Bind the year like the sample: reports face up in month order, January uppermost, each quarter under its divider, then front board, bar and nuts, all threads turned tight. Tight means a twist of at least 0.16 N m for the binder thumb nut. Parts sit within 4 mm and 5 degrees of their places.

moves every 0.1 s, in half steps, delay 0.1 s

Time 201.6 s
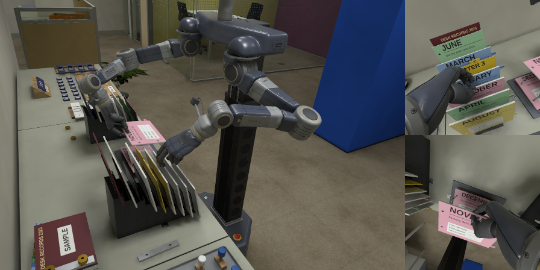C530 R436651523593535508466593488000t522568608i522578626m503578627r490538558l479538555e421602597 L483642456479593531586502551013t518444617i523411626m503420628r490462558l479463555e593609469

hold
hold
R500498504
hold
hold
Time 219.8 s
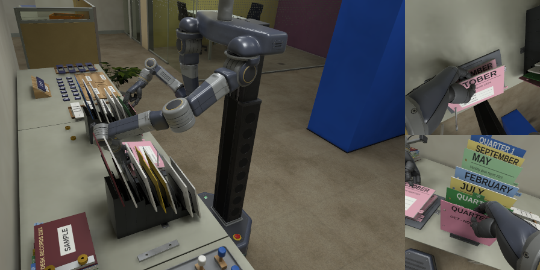C530 R426665604514593466409499459009t520564612i521589625m504588627r490538558l479538555e499656602 L437679520558529576533406510008t520440615i523418626m504417629r490462558l479463555e488609471

Rt502507493i500484500m500494498
Ri501485501m500486500
Ri500486500m500488501
Rt501505496i500487500m500488500
Rt502508493i500486499m501487499
Rt502511490i500486499m501486498
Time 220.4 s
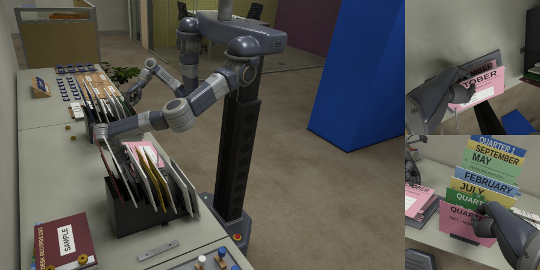C530 R426665604514593466409499459000t522568608i521577626m503577626r490538558l479538555e499656602 L437679520558529576533406510008t520440615i523418626m504417629r490462558l479463555e488609471

Rt502512489
Rm500488497
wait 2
Le502508502
Le508524506
Le512534510
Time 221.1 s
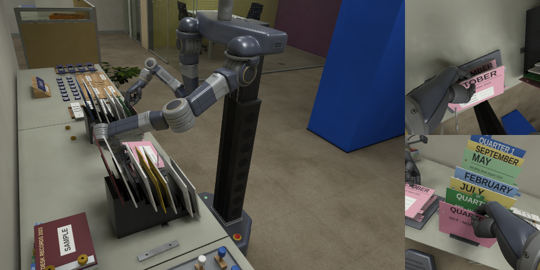C530 R426665604514593465409498459000t522568608i522576627m504575627r490538558l479538555e499656602 L437679520558529576533406510008t520440615i523418626m504417629r490462558l479463555e489610471

Le512534512
Le510534514
Le508534518
Le508532520
Le506530522
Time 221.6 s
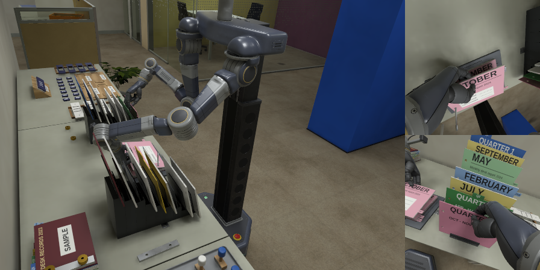C530 R426665604514593465409498459000t522568608i522576627m504575627r490538558l479538555e499656602 L437679520558529576533406510008t520440615i523418626m504417629r490462558l479463555e492619474

Le506530524
Le504528524
Le502524526
L502498502e502522528
Le500520528
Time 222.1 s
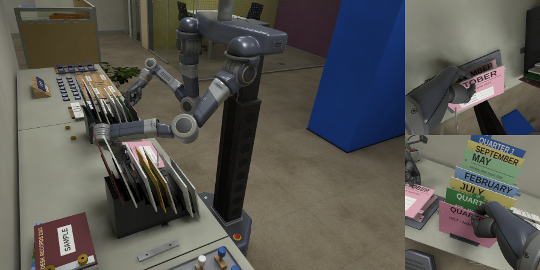C530 R426665604514593465409498459000t522568608i522576627m504575627r490538558l479538555e499656602 L437679520558529576533406510008t520440615i523418626m504417629r490462558l479463555e494627481

Le500520530
Le498518530
R502494500 L500498500498500502500e496512526
R496472498500500500500 L488496494496500508500e494502512
R490446494 L478494488494502514500
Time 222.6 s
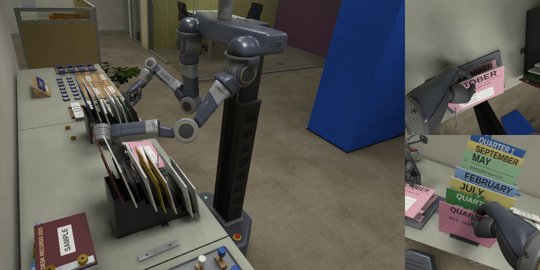C530 R426665604514593465409499459000t522568608i522576627m504575627r490538558l479538555e498656603 L437679520558530576534406511007t520440615i523418626m504417629r490462558l479463555e494632488

R486420494 L474494486492500516500
R486412490502500496500 L476496486490500516500
R486432484508498482500 L476492486492500518500
R488454480514500472500 L478484486492500520500
R490470480517502468500e420462591 L488462486488500522500
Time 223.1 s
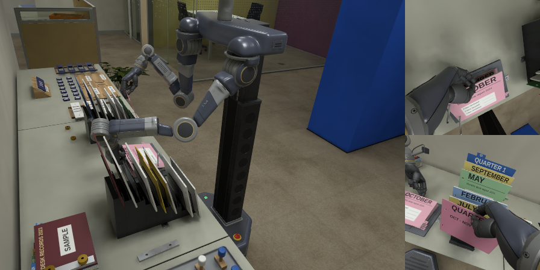C530 R422646602520593469409505458000t522568608i522576627m504573627r490538558l479538555e485655623 L430678516553543573547413517007t520440615i523420626m504417629r490462558l479463555e493631488

R494480478515500468500e427450589 L500440486486500526500t499502501
R496484480517500468500e429440585 L514422480486500530500
R498484476517502468500e423430573 L528416474486498530500t499503502
R499484466517502468500e419426555 L547416465486498524500
R501484454517500468500e415426531 L559422459488498520500
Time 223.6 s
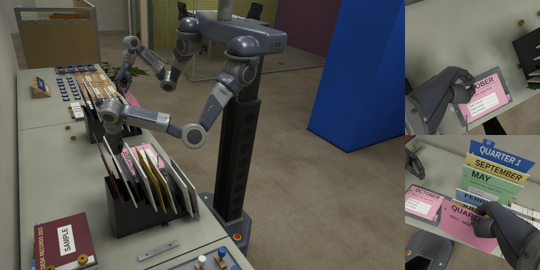C530 R421641596547586483416539462000t522568608i522576627m504573627r490538558l479538555e464640646 L430663511539564566566431529009t520442616i523420626m504417629r490462558l479463555e502636483

R505484436515500466500e412430505 L565424455488498518500
R509486420515500468500e410432483 L567426455490500516500t499500500e543500467
R514486406512500470500e411428469 L567426453490500516500e547484447
R516486398510500472500e415422459 L569426453490498516500e553472435
R520488394510500478500e423422449 L573430453490498518500e563468431
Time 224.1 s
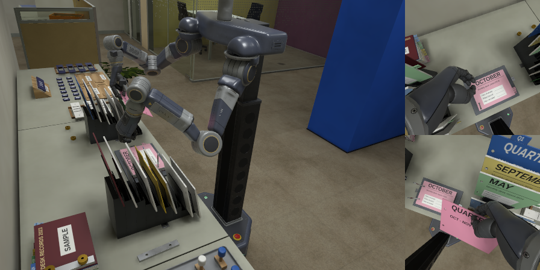C530 R422637581570571495431565468000t522568608i522576627m504573627r490538558l479538555e440620647 L444644500526577559576446537010t519443617i523420626m504417629r490462558l479463555e515637474

R522490394508498480500e431422441 L577438451488498518500e571470441
R522492396506500482500e441432429 L581452447488498518500e575488467
R522496396504500482500e455460413 L583466443488498520500e578510495
R522508396506500482500e470488399 L587486443486498522500e586532521
R524524400508500482500e482502394 L587506443486498522500e589546549
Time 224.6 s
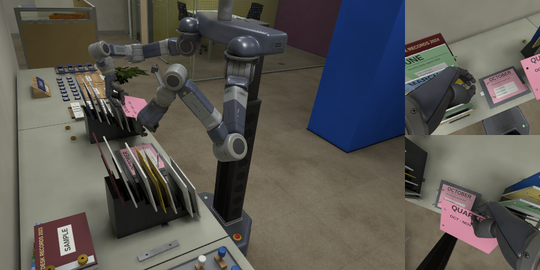C530 R428634549584553502449582475000t522568608i522576627m504573627r490538558l479538555e422602628 L466628484507587548583468546010t518443617i523420626m504417629r490462558l479463555e535633463

R525546410510500482500 L583526443486498522500e585556577
R523566426512500484500 L581538445486498522500
R521578444512502488500 L579546451486498520500
R519580460512502490500 L571554457488498516500
R514566476510502492500 L558564471490498512500
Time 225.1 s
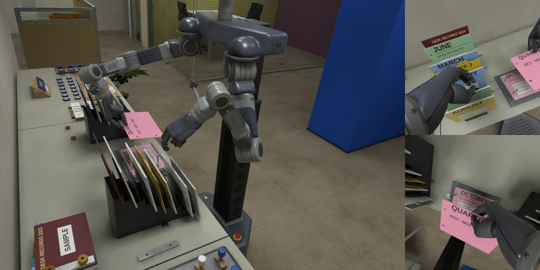C530 R435647526592539507463591484000t522568608i522576627m504573627r490538558l479538555e421606602 L488636468486592536586493551010t518443617i523420626m504417629r490462558l479463555e556649487

R508546486506500496500 L542566483492498508500
R504522494502500498500 L526560494e455518583
L516546502498502500500e459508555
L508524504e480504528
Le496502506
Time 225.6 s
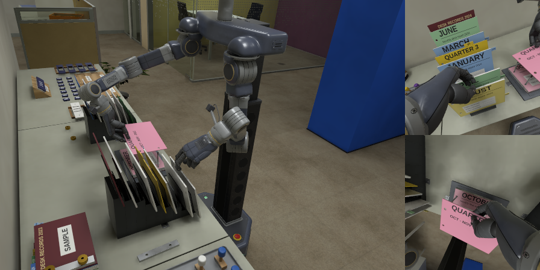C530 R437658522594534509467594489000t522568608i522576627m504573627r490538558l479538555e424610595 L498652463479593532586501552010t518443617i523420626m504417629r490462558l479463555e547656514

hold
L502498502
hold
hold
hold
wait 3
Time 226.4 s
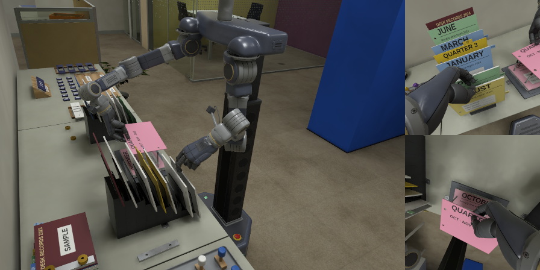C530 R437658522594534509467594489000t522568608i522576627m504573627r490538558l479538555e424610595 L498653464480593531586501551010t518443617i523420626m504417629r490462558l479463555e546656514

R500504504496500502500
R498508504494500502500
R500510504492498502500
R500508504492498502500
R500510504492500502500
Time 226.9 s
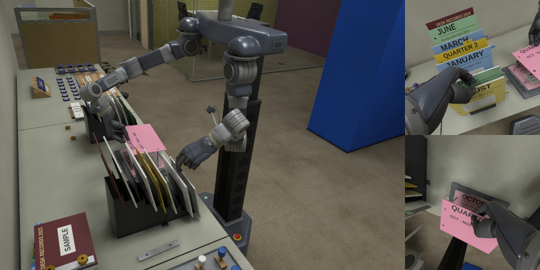C530 R436660522593536508466593485000t522568608i522576627m504573627r490538558l479538555e424611597 L498653464480593531586501551010t518443617i523420626m504417629r490462558l479463555e546656514

R500510504494500502500e500504508
R502512502e500500502
R500512502e500500498
R502514502
R502514500
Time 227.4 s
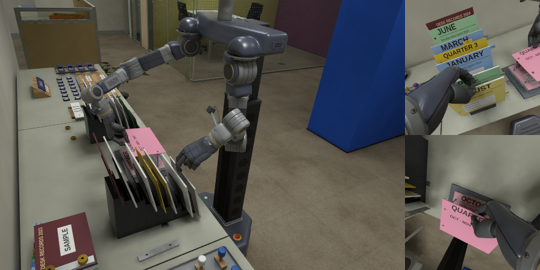C530 R436663523593537507465592481000t522568608i522576627m504573627r490538558l479538555e424612599 L498653464480593531586501551010t518443617i523420626m504417629r490462558l479463555e546656514

R502512502
R502512502
hold
hold
hold
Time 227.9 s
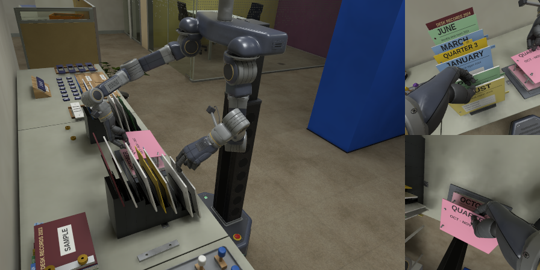C530 R436666522593537507465592481000t522568608i522576627m504573627r490538558l479538555e425614598 L498653464480593531586501551010t518443617i523420626m504417629r490462558l479463555e546656514

R502514502
R502530502
R502538500498500498500
R500538500
R500534502
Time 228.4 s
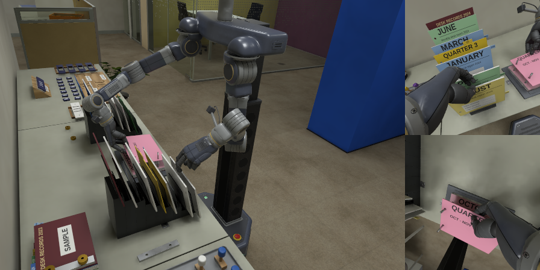C530 R436673522593536507466592481000t522568608i522576627m504573627r490538558l479538555e426616597 L498653464480593531586501551010t518443617i523420626m504417629r490462558l479463555e546656514

R502528502
R502516502
hold
hold
hold
Rt497490508i500513500m500514500r500500501
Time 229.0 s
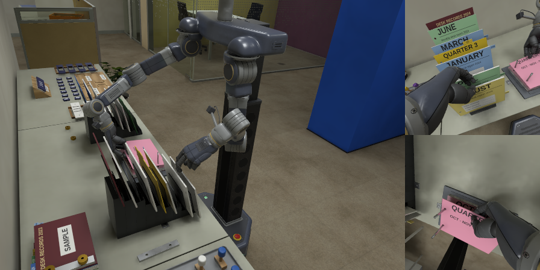C530 R436678522593536506466592481000t522568608i522576627m504573627r490538558l479538555e428619596 L498653464480593531586501551010t518443617i523420626m504417629r490462558l479463555e546656514

Rt495483511i500519499m500515500
Rt493477513i500519498m500515500
Rt497492505i500518497m500510500
Rt501505497i500501500m500501500
Rt503511493i500491501m500497500
